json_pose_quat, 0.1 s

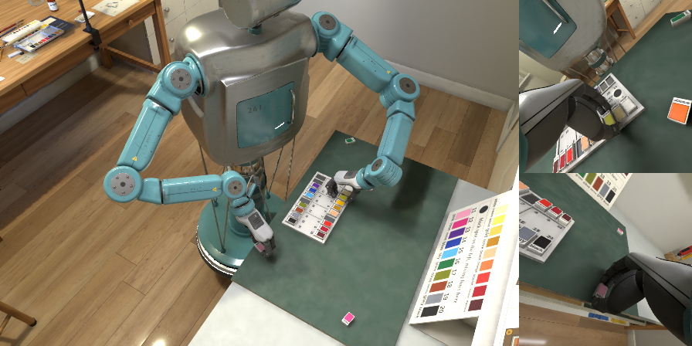R 412 -187 26, -1 0 -100, 99 15 -1, 32, tips 15 23 124, 21 71 125, 4 70 125. L 395 134 31, 0 1 -100, 90 43 0, 34, tips 15 -22 125, 21 -72 125, 4 -71 125. Base. Camera 964 -546 1102, -56 35 -75, 53 85 1
{"right": {"position": [0.412, -0.187, 0.026], "rotation": [0.001, -0.652, -0.758, 0.004], "gripper": 0.032, "thumb": [0.015, 0.023, 0.124], "index": [0.021, 0.071, 0.125], "middle": [0.004, 0.070, 0.125]}, "left": {"position": [0.395, 0.134, 0.031], "rotation": [0.000, -0.532, -0.847, -0.003], "gripper": 0.034, "thumb": [0.015, -0.022, 0.125], "index": [0.021, -0.072, 0.125], "middle": [0.004, -0.071, 0.125]}, "base": [0.000, 0.000, 0.000]}

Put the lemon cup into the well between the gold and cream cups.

{"right": {"gripper": 0.028, "thumb": [0.015, 0.025, 0.124], "index": [0.021, 0.070, 0.125], "middle": [0.004, 0.069, 0.125]}, "left": {"position": [0.395, 0.134, 0.046], "thumb": [0.015, -0.026, 0.125], "index": [0.021, -0.069, 0.125], "middle": [0.004, -0.068, 0.125]}}
